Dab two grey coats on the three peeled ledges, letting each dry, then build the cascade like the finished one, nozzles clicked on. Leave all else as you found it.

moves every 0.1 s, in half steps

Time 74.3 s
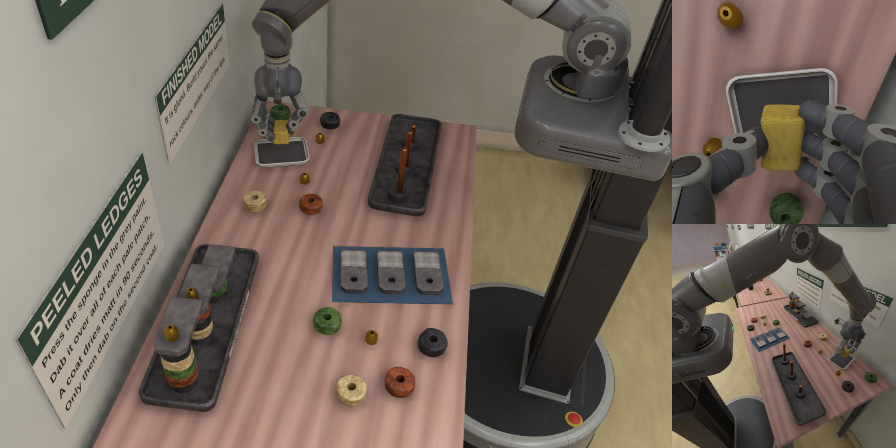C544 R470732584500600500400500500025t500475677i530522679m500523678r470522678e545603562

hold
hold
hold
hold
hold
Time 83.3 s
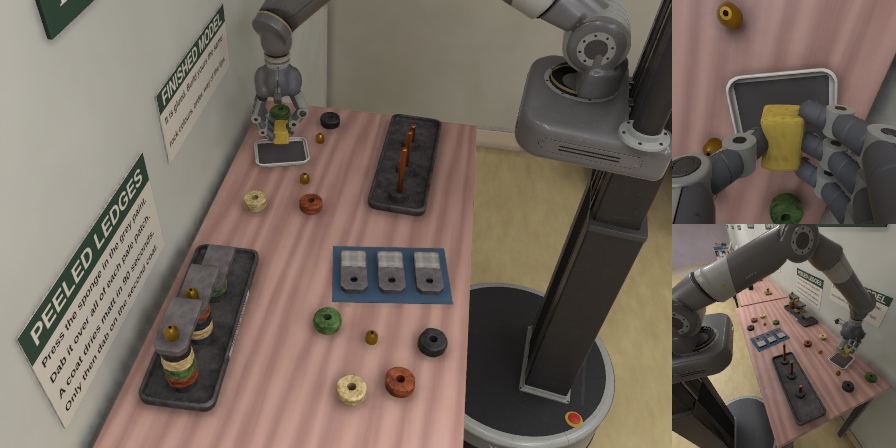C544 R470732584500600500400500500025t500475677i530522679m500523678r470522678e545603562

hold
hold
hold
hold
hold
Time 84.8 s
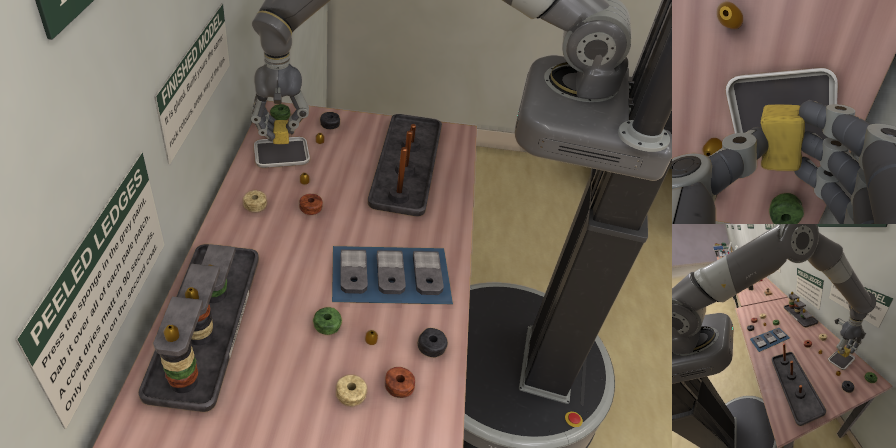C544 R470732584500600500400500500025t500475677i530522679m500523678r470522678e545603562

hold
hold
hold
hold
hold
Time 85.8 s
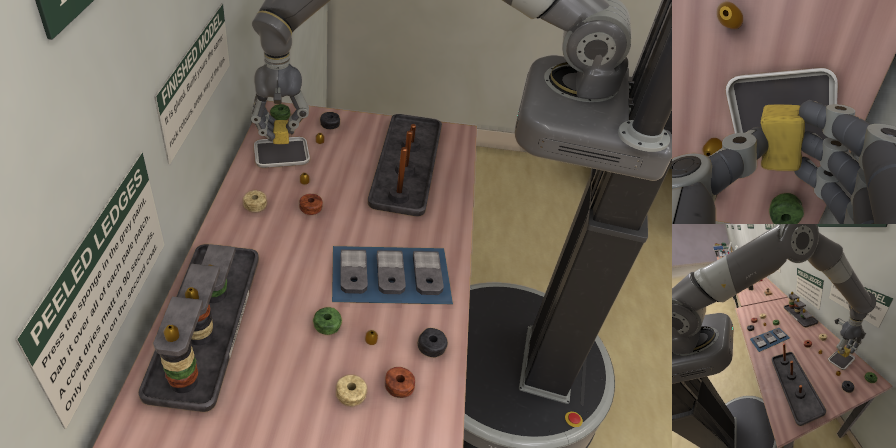C544 R470732584500600500400500500025t500475677i530522679m500523678r470522678e545603562

hold
hold
hold
hold
hold
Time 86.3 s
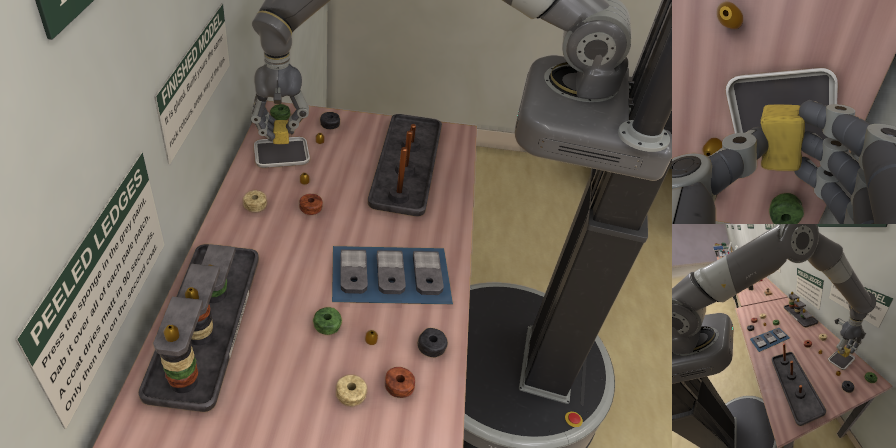C544 R470732584500600500400500500025t500475677i530522679m500523678r470522678e545603562

hold
hold
hold
hold
hold
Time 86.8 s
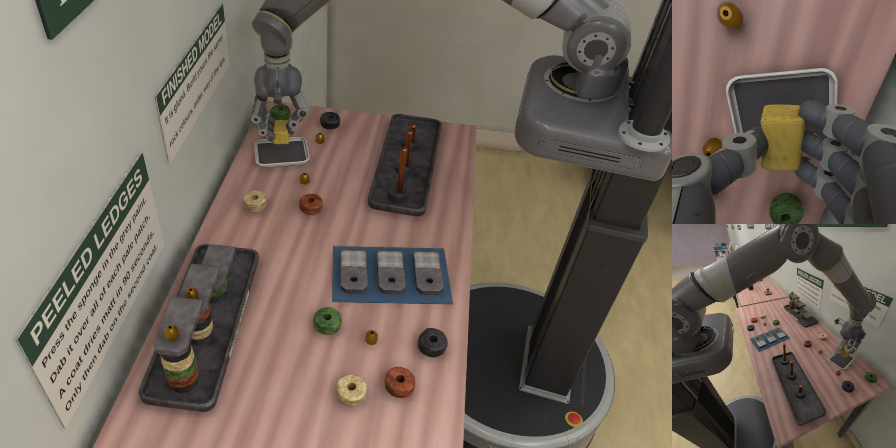C544 R470732584500600500400500500025t500475677i530522679m500523678r470522678e545603562

hold
hold
hold
hold
hold
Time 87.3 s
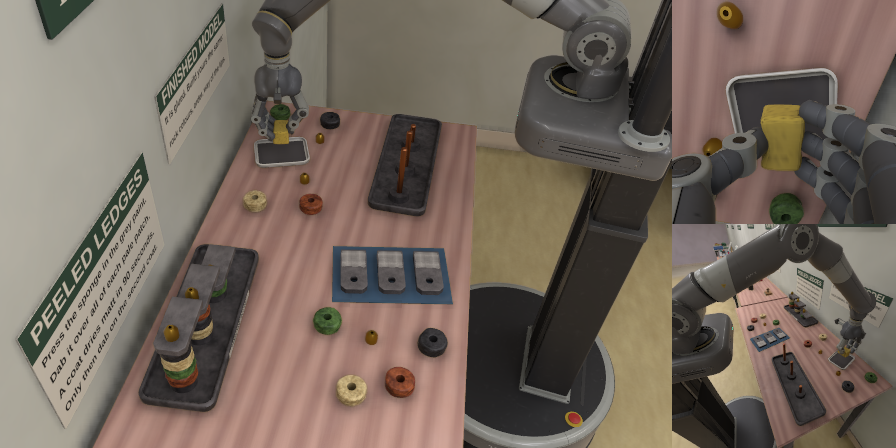C544 R470732584500600500400500500025t500475677i530522679m500523678r470522678e545603562

hold
hold
hold
hold
hold
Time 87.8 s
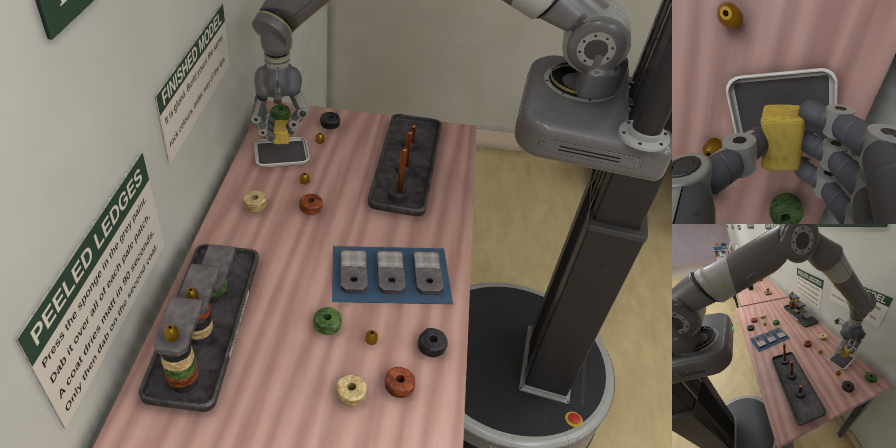C544 R470732584500600500400500500025t500475677i530522679m500523678r470522678e545603562

hold
hold
hold
hold
hold
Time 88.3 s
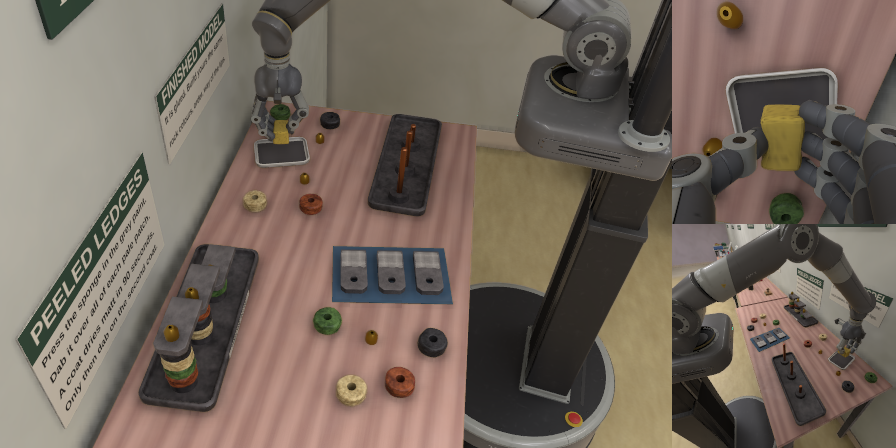C544 R470732584500600500400500500025t500475677i530522679m500523678r470522678e545603562

hold
hold
hold
hold
hold
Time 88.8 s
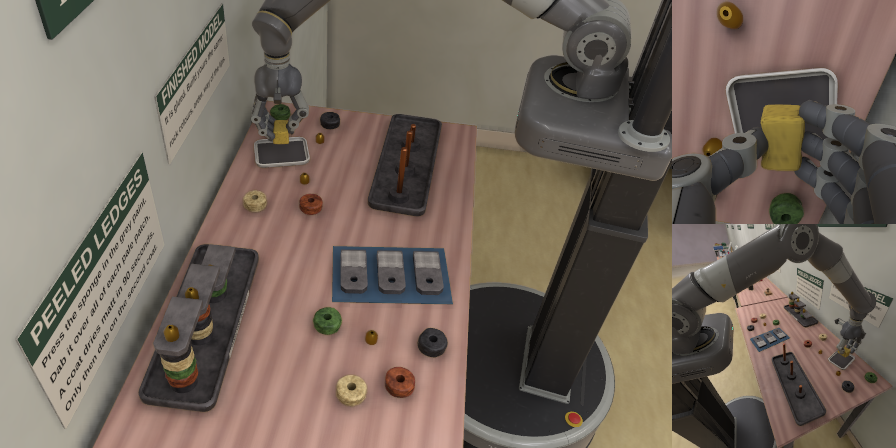C544 R470732584500600500400500500025t500475677i530522679m500523678r470522678e545603562

hold
hold
hold
hold
hold
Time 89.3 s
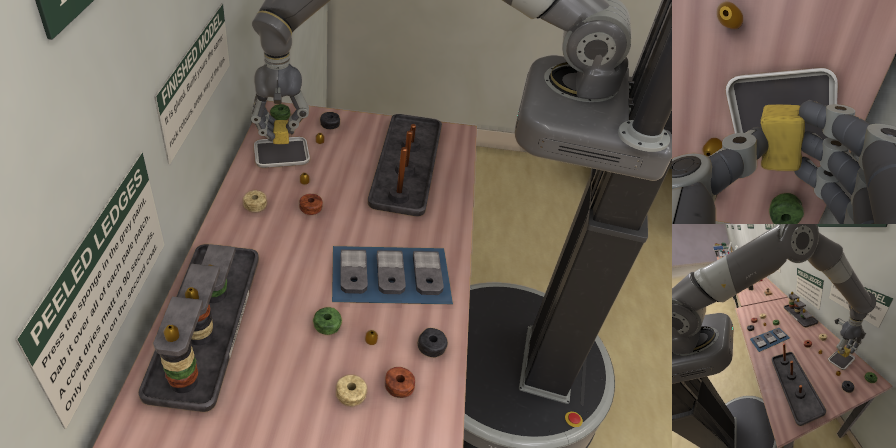C544 R470732584500600500400500500025t500475677i530522679m500523678r470522678e545603562

hold
hold
hold
hold
hold
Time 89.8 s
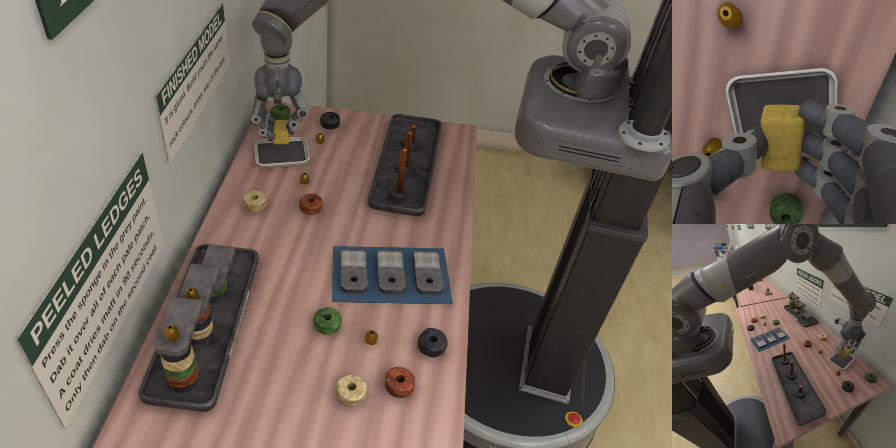C544 R470732584500600500400500500025t500475677i530522679m500523678r470522678e545603562

hold
hold
hold
hold
hold
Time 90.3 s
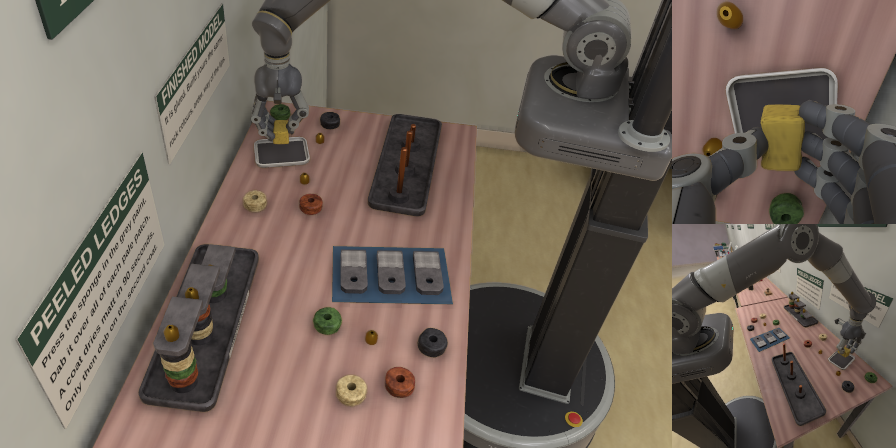C544 R470732584500600500400500500025t500475677i530522679m500523678r470522678e545603562

hold
hold
hold
hold
hold
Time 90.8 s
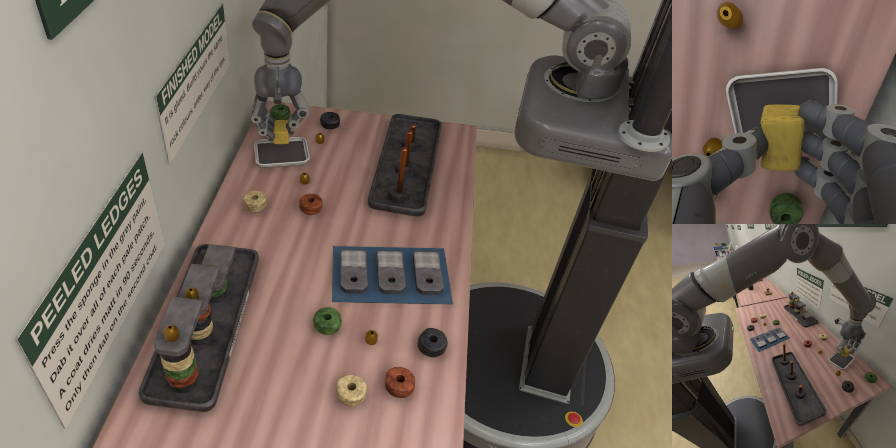C544 R470732584500600500400500500025t500475677i530522679m500523678r470522678e545603562

hold
hold
hold
hold
hold
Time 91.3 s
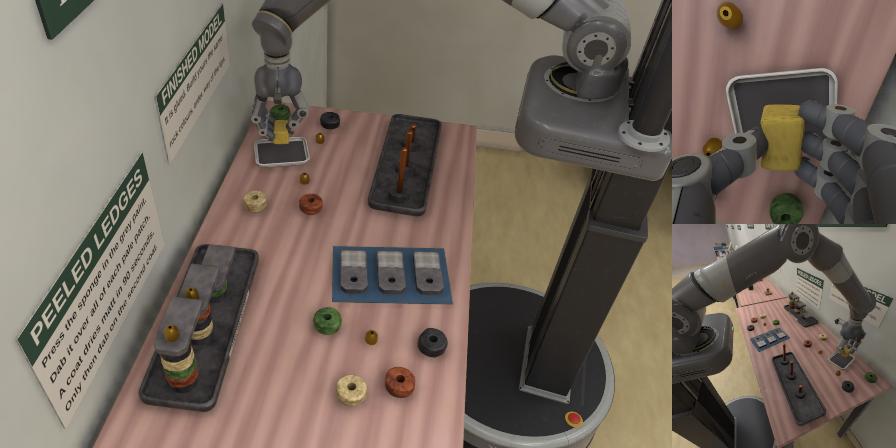C544 R470732584500600500400500500025t500475677i530522679m500523678r470522678e545603562

hold
hold
hold
hold
hold
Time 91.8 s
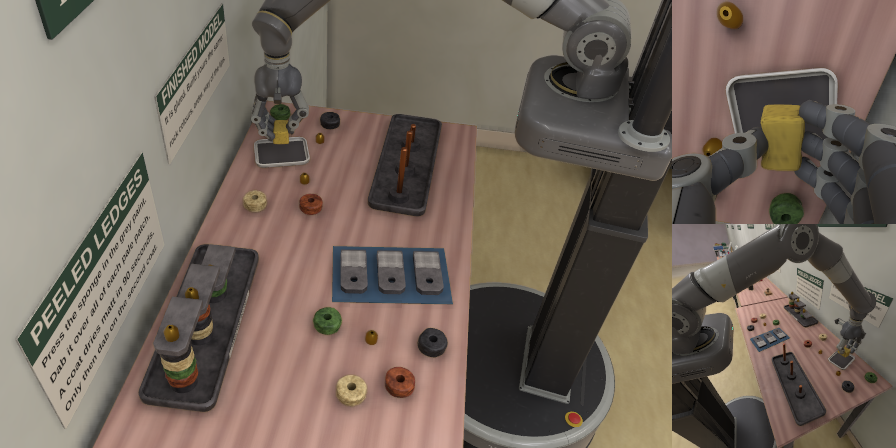C544 R470732584500600500400500500025t500475677i530522679m500523678r470522678e545603562

hold
hold
hold
hold
hold
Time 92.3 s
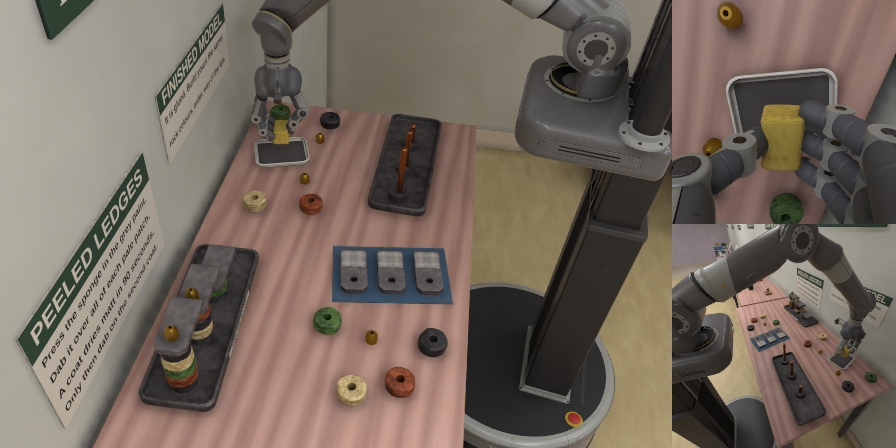C544 R470732584500600500400500500025t500475677i530522679m500523678r470522678e545603562

hold
hold
hold
hold
hold
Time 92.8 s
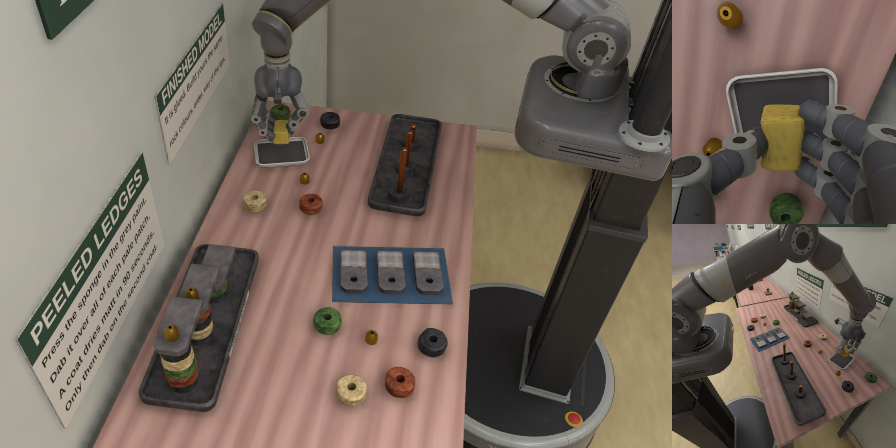C544 R470732584500600500400500500025t500475677i530522679m500523678r470522678e545603562

hold
hold
hold
hold
hold
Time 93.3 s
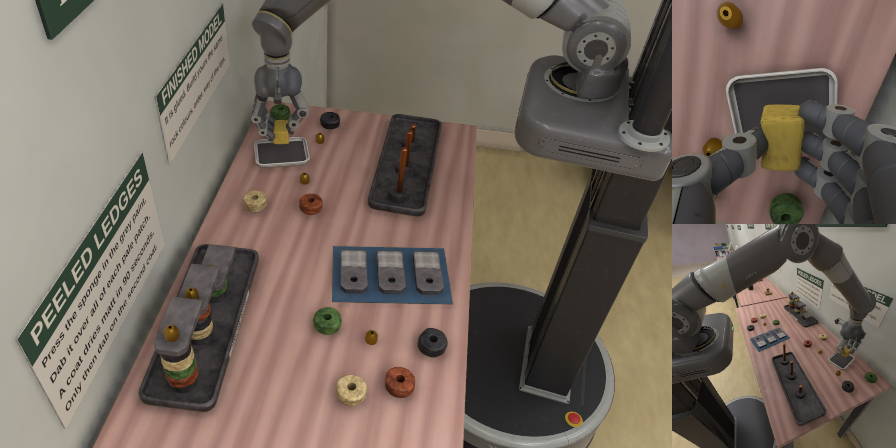C544 R470732584500600500400500500025t500475677i530522679m500523678r470522678e545603562

hold
hold
hold
hold
hold
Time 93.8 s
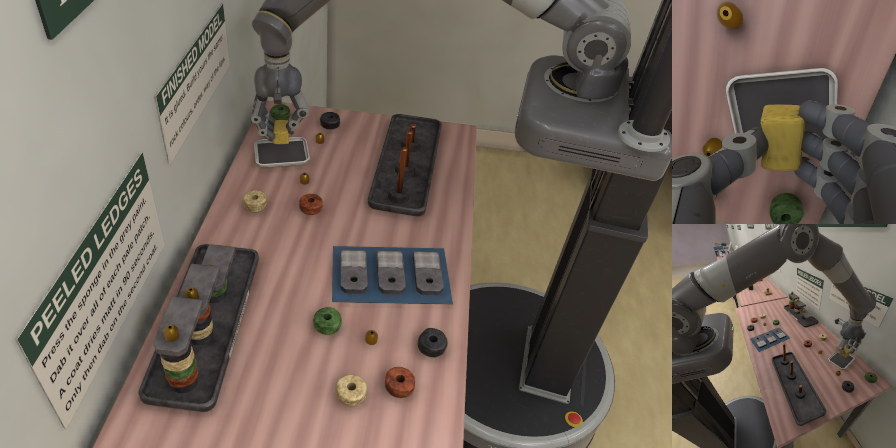C544 R470732584500600500400500500025t500475677i530522679m500523678r470522678e545603562

hold
hold
hold
hold
hold
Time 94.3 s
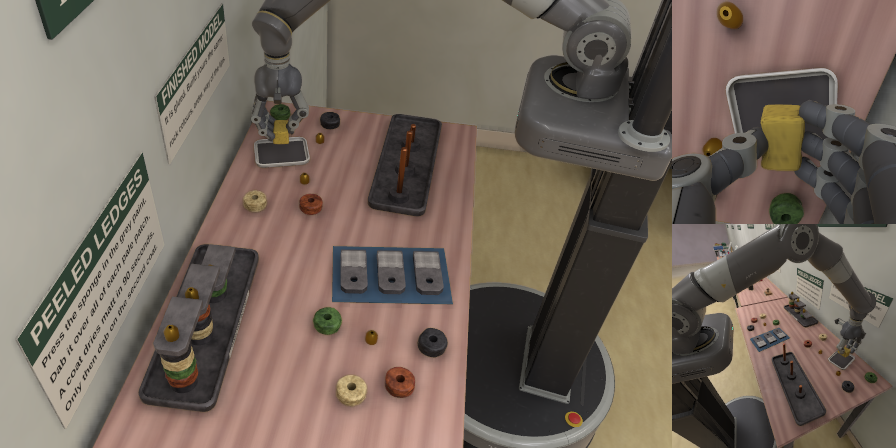C544 R470732584500600500400500500025t500475677i530522679m500523678r470522678e545603562

hold
hold
hold
hold
hold
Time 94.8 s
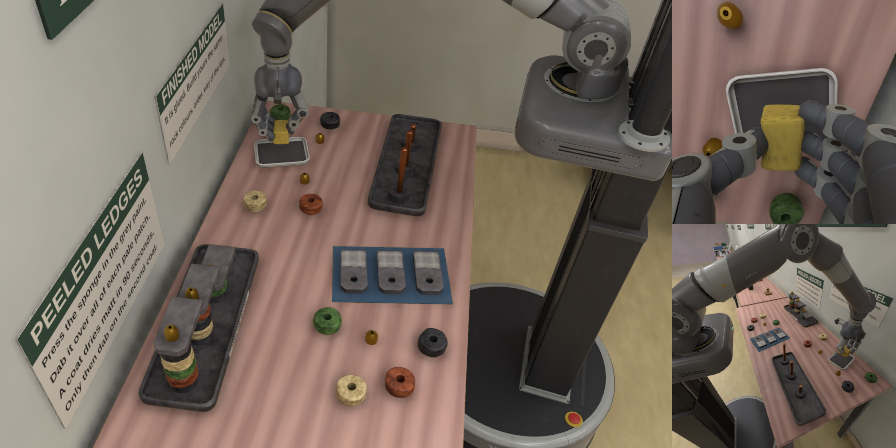C544 R470732584500600500400500500025t500475677i530522679m500523678r470522678e545603562

hold
hold
hold
hold
hold
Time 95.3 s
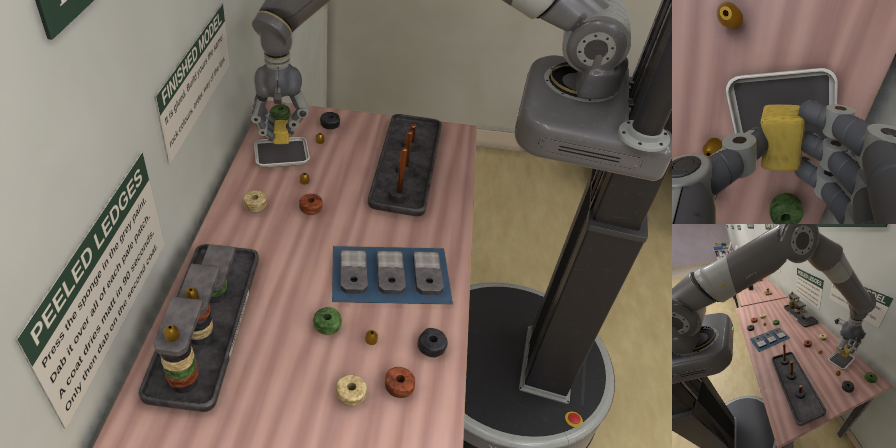C544 R470732584500600500400500500025t500475677i530522679m500523678r470522678e545603562

hold
hold
hold
hold
hold
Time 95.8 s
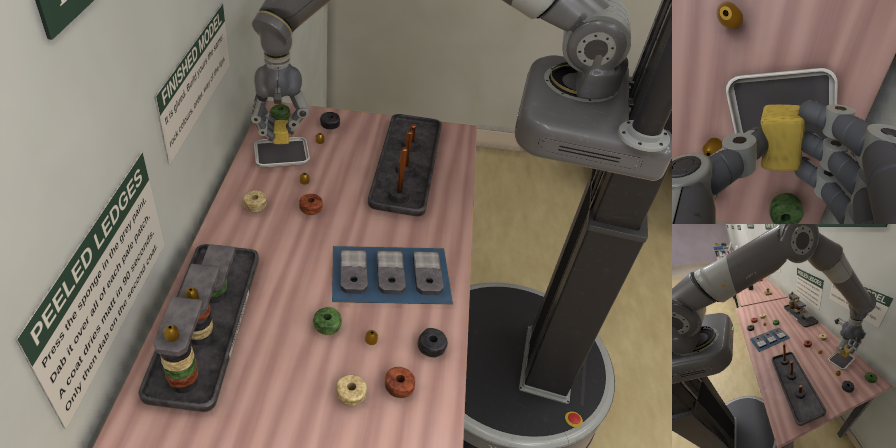C544 R470732584500600500400500500025t500475677i530522679m500523678r470522678e545603562

hold
hold
hold
hold
hold
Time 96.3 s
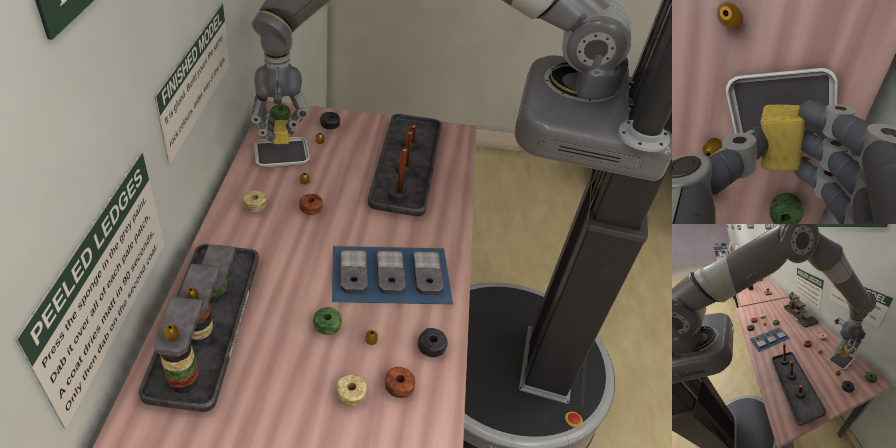C544 R470732584500600500400500500025t500475677i530522679m500523678r470522678e545603562

hold
hold
hold
hold
hold
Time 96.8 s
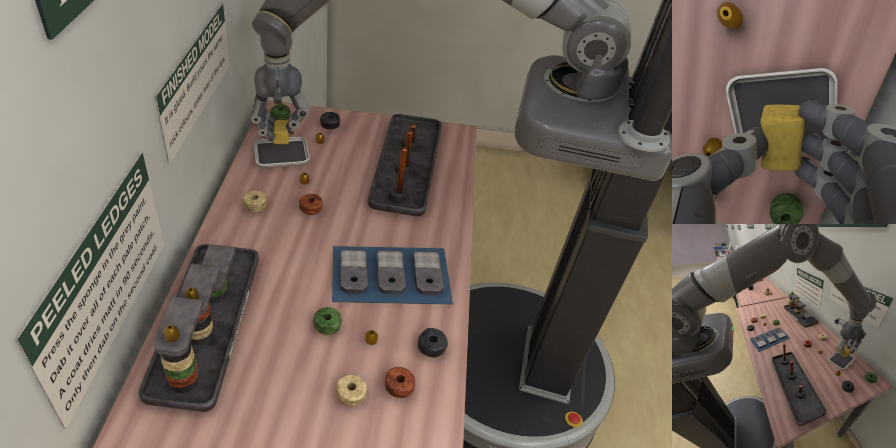C544 R470732584500600500400500500025t500475677i530522679m500523678r470522678e545603562

hold
hold
hold
hold
hold
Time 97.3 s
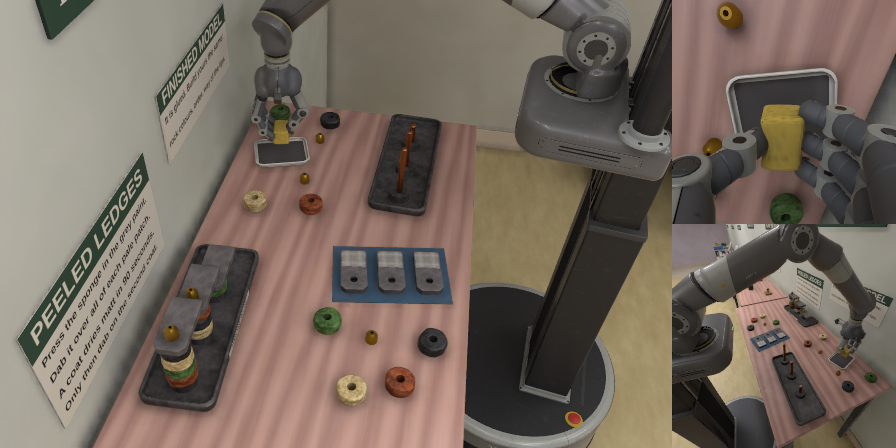C544 R470732584500600500400500500025t500475677i530522679m500523678r470522678e545603562

hold
hold
hold
hold
hold
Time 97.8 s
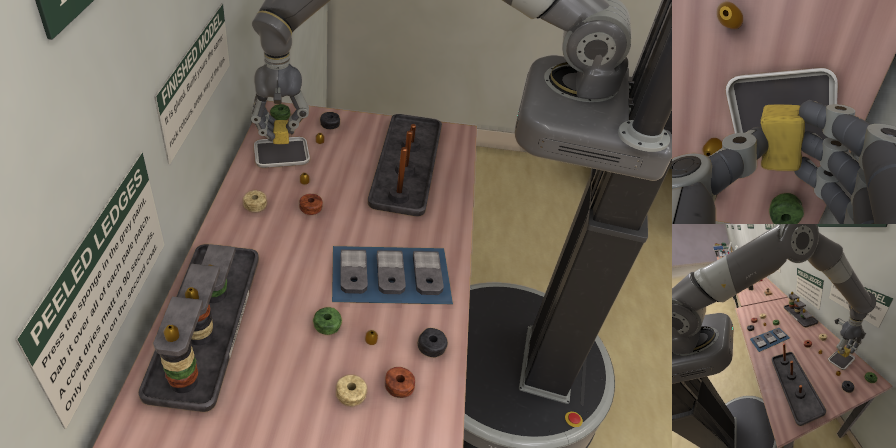C544 R470732584500600500400500500025t500475677i530522679m500523678r470522678e545603562

hold
hold
hold
hold
hold
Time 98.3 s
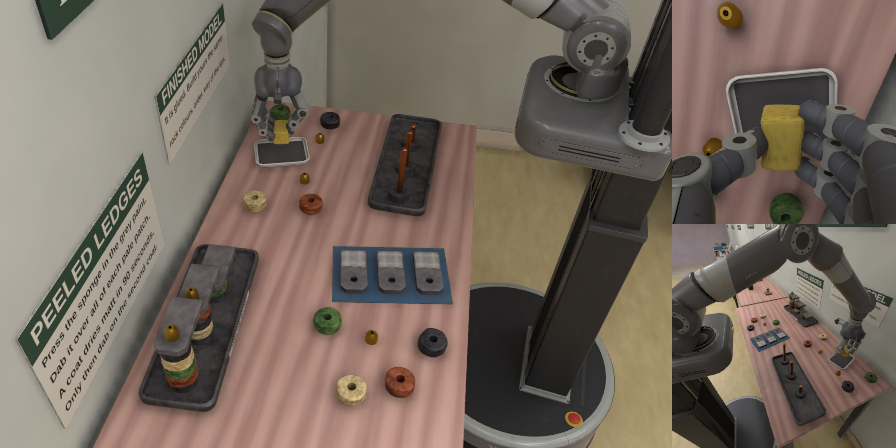C544 R470732584500600500400500500025t500475677i530522679m500523678r470522678e545603562

hold
hold
hold
hold
hold
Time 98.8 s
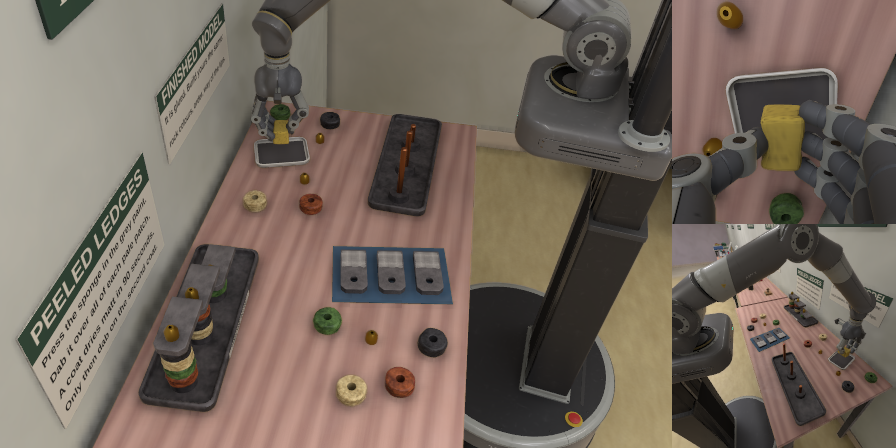C544 R470732584500600500400500500025t500475677i530522679m500523678r470522678e545603562

hold
hold
hold
hold
hold
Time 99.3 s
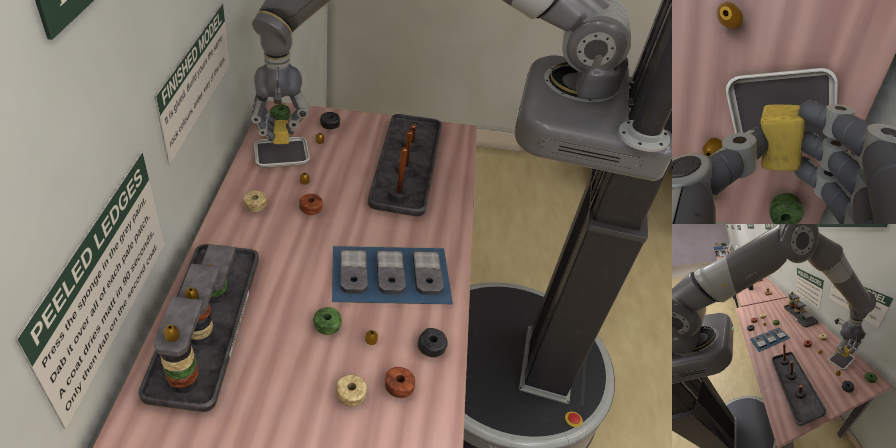C544 R470732584500600500400500500025t500475677i530522679m500523678r470522678e545603562

hold
hold
hold
hold
hold
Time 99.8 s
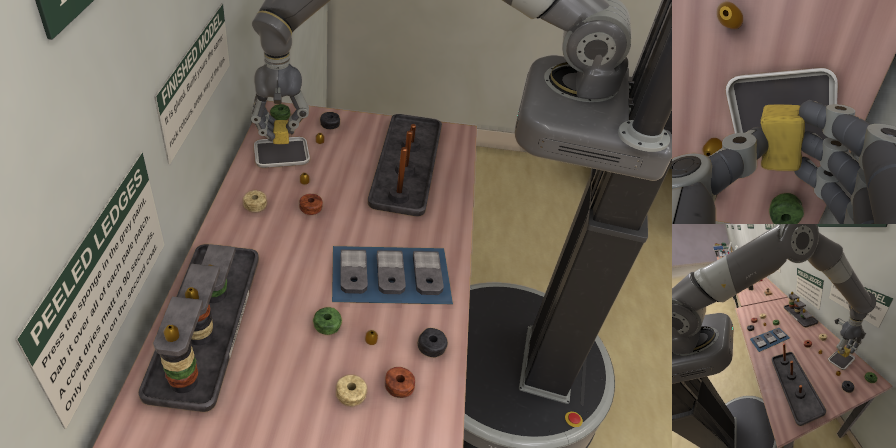C544 R470732584500600500400500500025t500475677i530522679m500523678r470522678e545603562

hold
hold
hold
hold
hold
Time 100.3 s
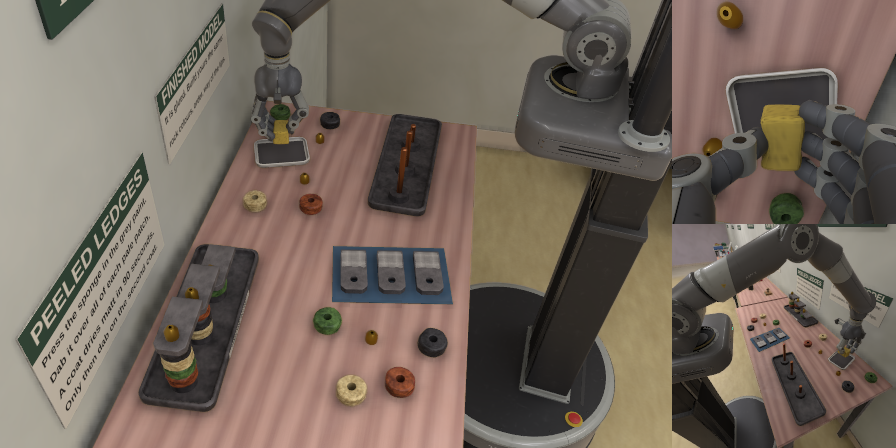C544 R470732584500600500400500500025t500475677i530522679m500523678r470522678e545603562

hold
hold
hold
hold
hold
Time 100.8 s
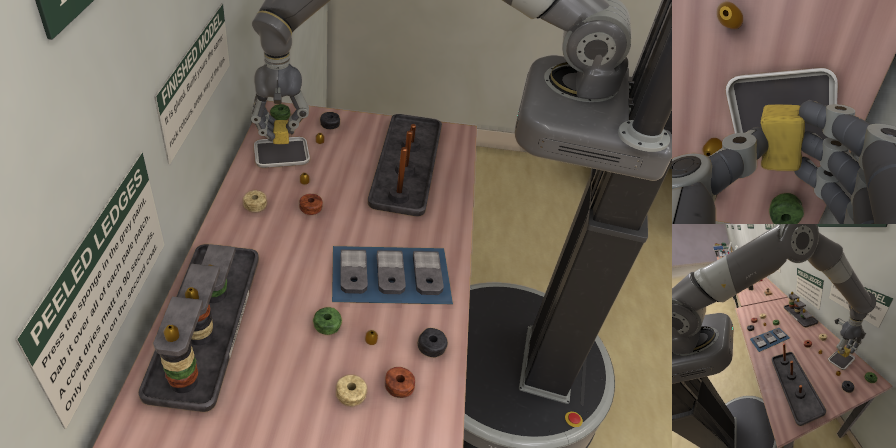C544 R470732584500600500400500500025t500475677i530522679m500523678r470522678e545603562

hold
hold
hold
hold
hold
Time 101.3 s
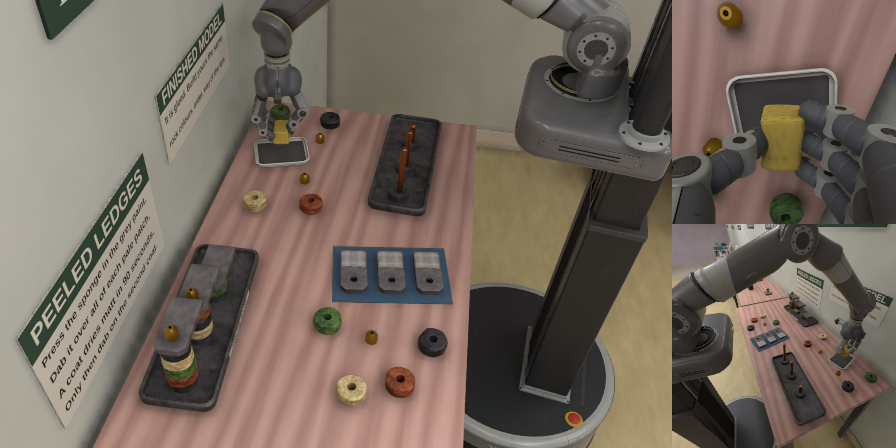C544 R470732584500600500400500500025t500475677i530522679m500523678r470522678e545603562

hold
hold
hold
hold
hold
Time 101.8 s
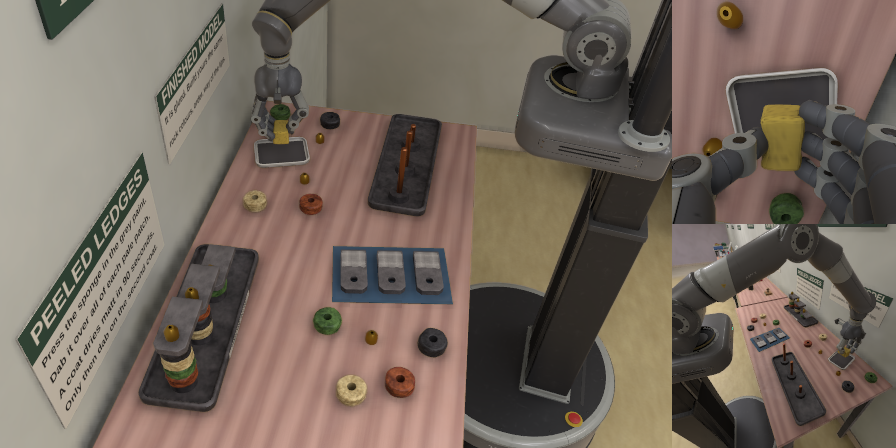C544 R470732584500600500400500500025t500475677i530522679m500523678r470522678e545603562

hold
hold
hold
hold
hold
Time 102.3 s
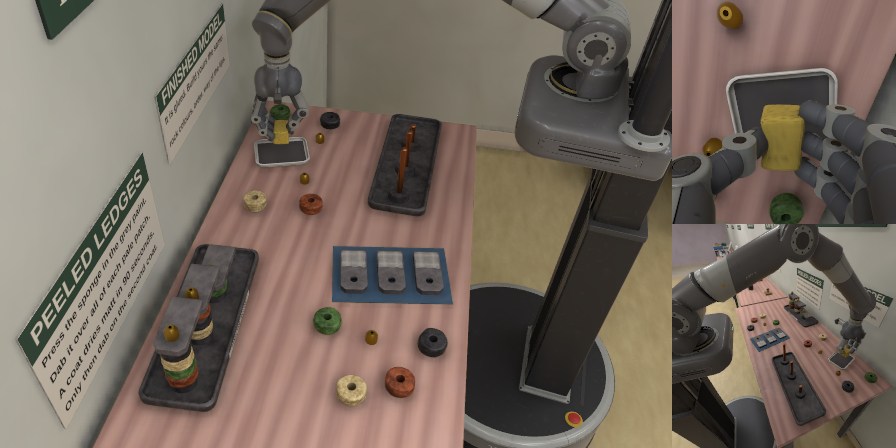C544 R470732584500600500400500500025t500475677i530522679m500523678r470522678e545603562

hold
hold
hold
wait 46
R500520500
R500542500
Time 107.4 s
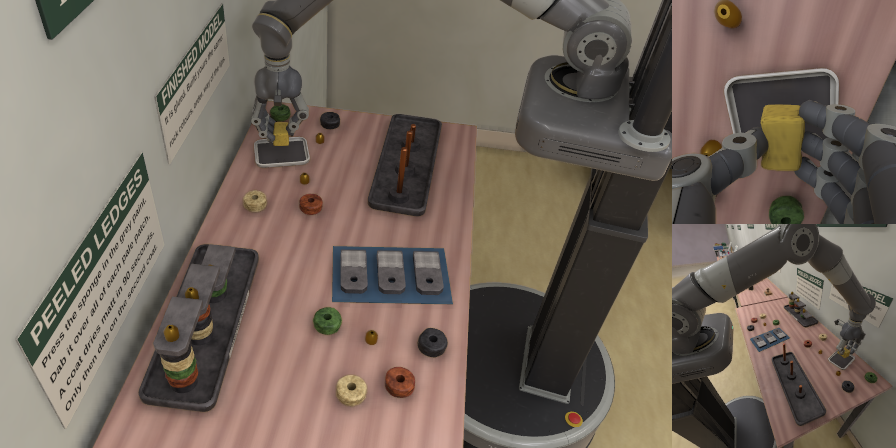C544 R470735584500600500400500500025t500475677i530522679m500523678r470522678e545604562

R500550500
R498544499
R500534500
R500524500
R500512500
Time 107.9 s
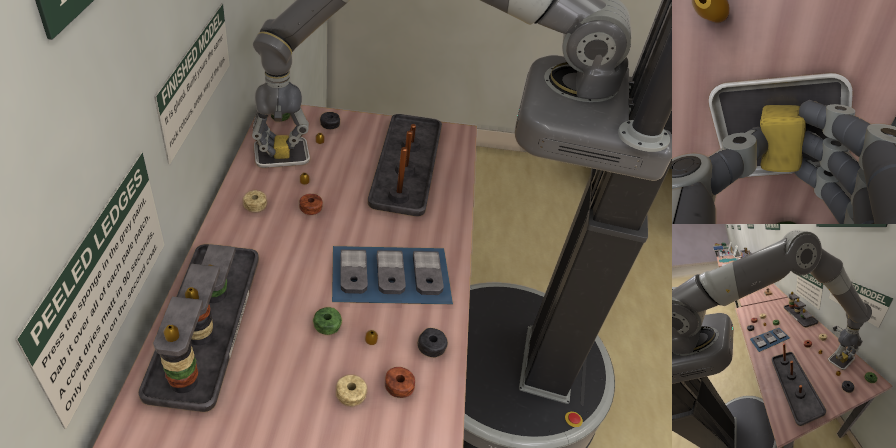C544 R470745584500600500400500500025t500475676i530522679m500523678r470522678e542611563

hold
hold
R501476498
R504450491
R516442463
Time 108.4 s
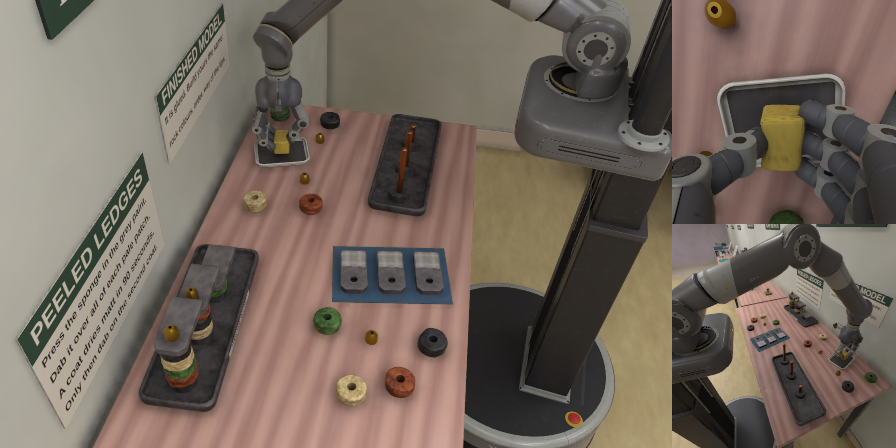C544 R471738583500600500400500500025t500475677i530522679m500523678r470522678e543607563

R532452431
R539468412
R542482407e515450443
R544490408
R542494407
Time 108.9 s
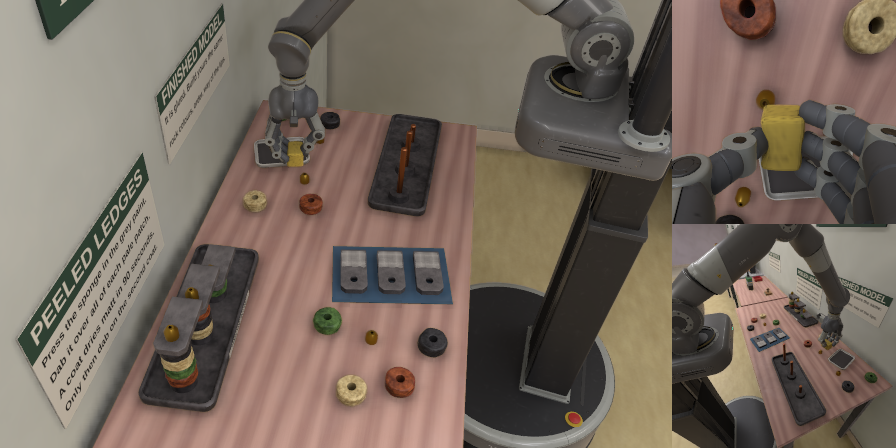C544 R481732558499600500400499500025t500475677i530522679m500523678r470522678e548591549

R545498406
R545498406
R543498405
R543498405
R543498405
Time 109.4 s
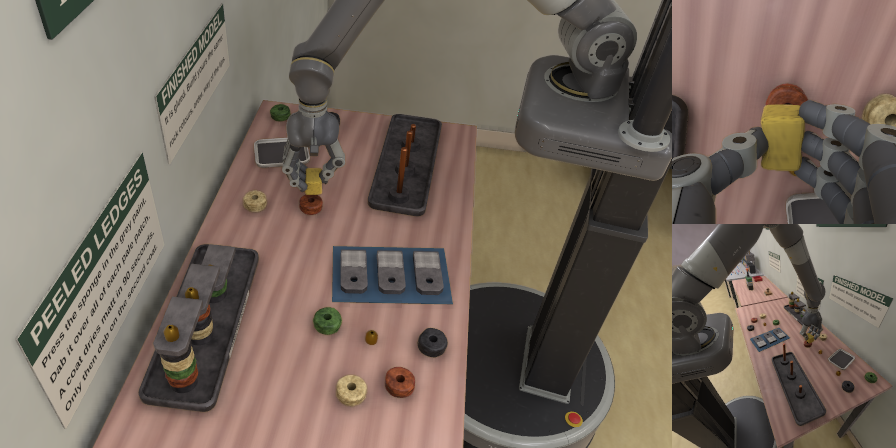C544 R492731535499600500400499500025t500475677i530522679m500523678r470522678e553584535

R542496407499502497500
R543498405
R543498405
R542498407
R544498408
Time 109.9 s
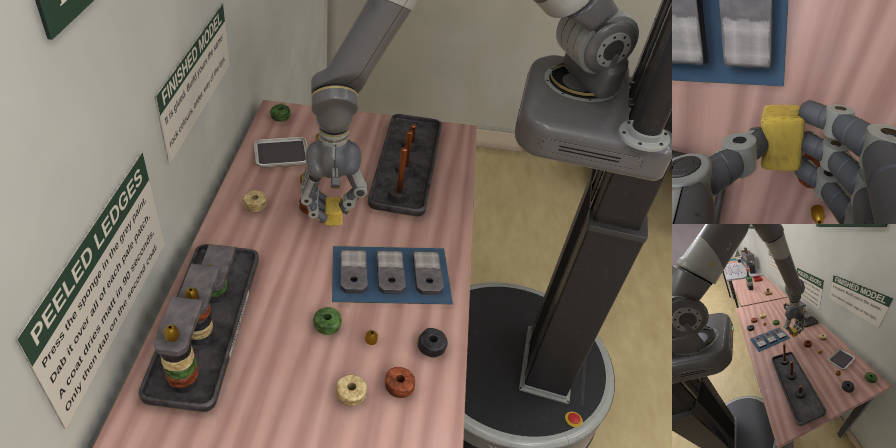C544 R504730506500600500400500501025t500475677i530522679m500523678r470522678e558580519

R542498412
R538498416
R531500430
R523502449
R513502475
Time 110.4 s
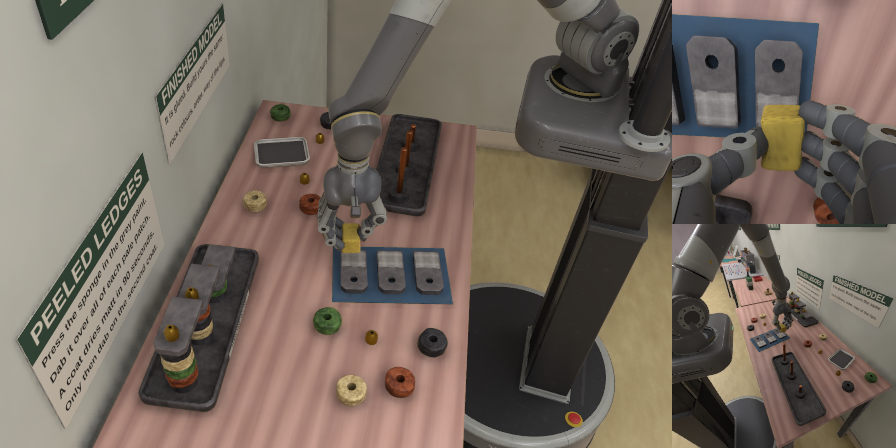C544 R513731487500600500400500501025t500475677i530522679m500523678r470522678e563579507

hold
hold
hold
hold
R500520500
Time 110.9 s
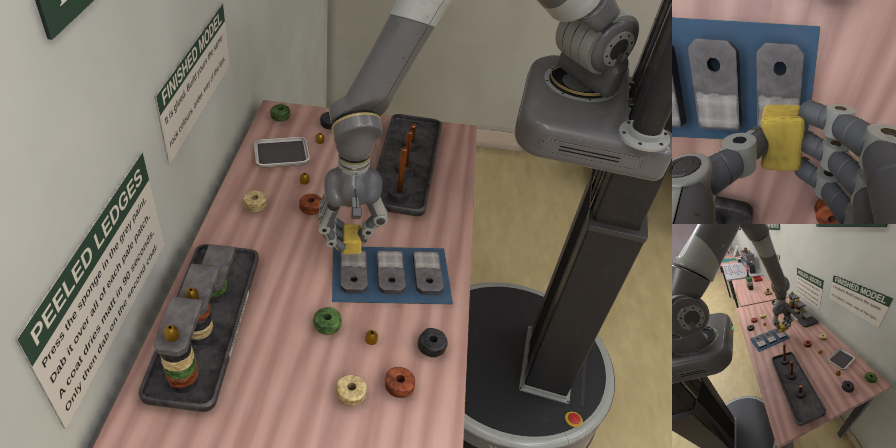C544 R513731487501600500400501501025t500475677i530522679m500523678r470522678e563579506

R500540500
R500544500
R500536500501500503500
R502528501
R503520499
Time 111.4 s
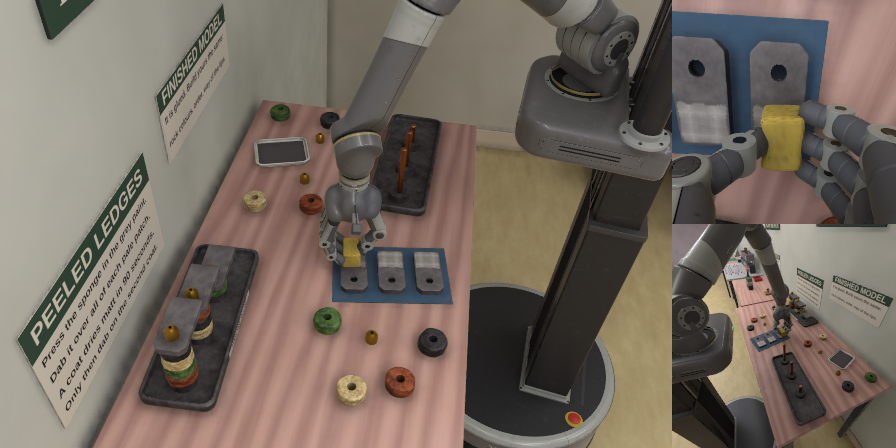C544 R513741487500600500400500501025t500475677i530522679m500523678r470522678e558585504

R500512500
hold
hold
R502490501
R502478501
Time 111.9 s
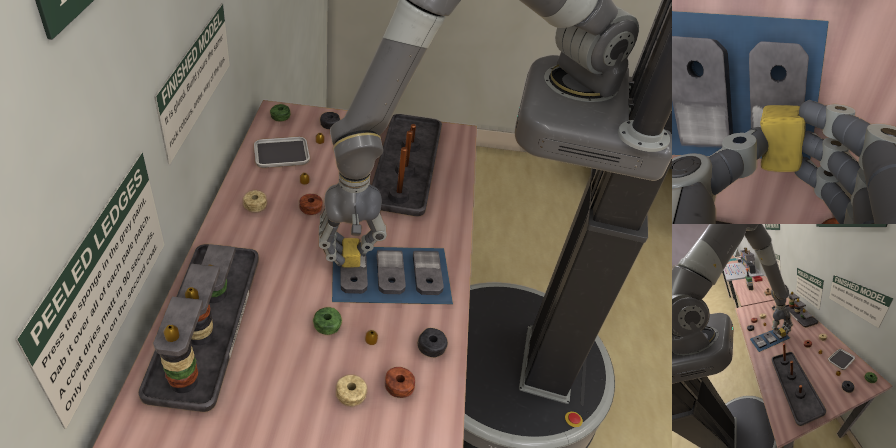C544 R513740487500600500400500501025t500475676i530522679m500523678r470522678e558585504

R508478502
R515484501
R518498500
R518512500
R511520501
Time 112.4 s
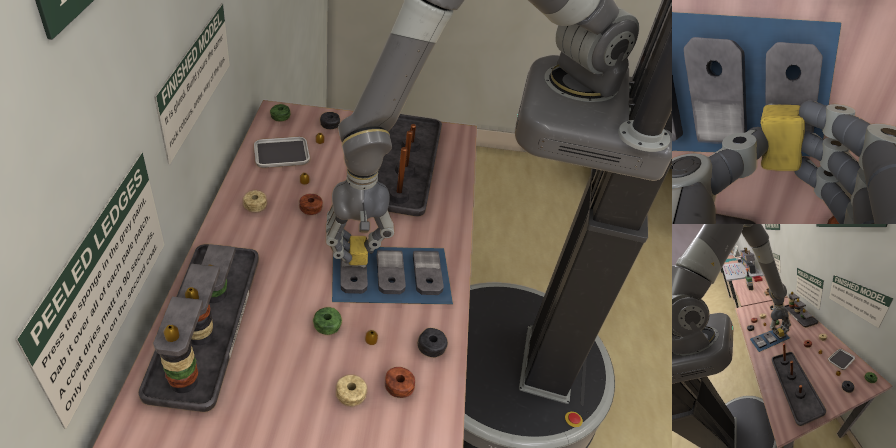C544 R517739487500600500400500501025t500475677i530522679m500523678r470522678e561583504

R504522500
R500516500
R500504500
R502490501
R504478500
